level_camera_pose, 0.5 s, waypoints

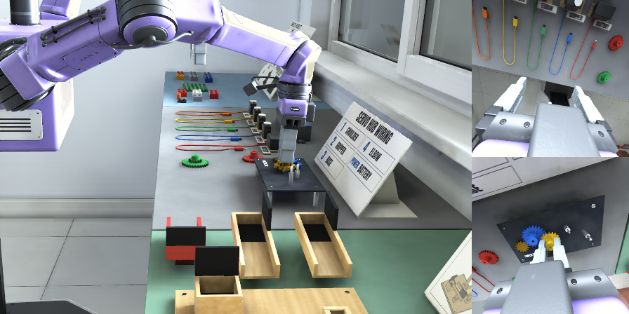R 118 345 1168, -5 100 -3, 3 -3 -100, 16. L -94 202 1577, 0 100 0, 16 0 -99, 94. Base. Camera 419, 1 29 96, 100 -4 0
R530586542495600497503497400016 L477550644500600500516500401094 B500500500

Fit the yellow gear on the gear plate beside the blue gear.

R530586542495600497503497400031
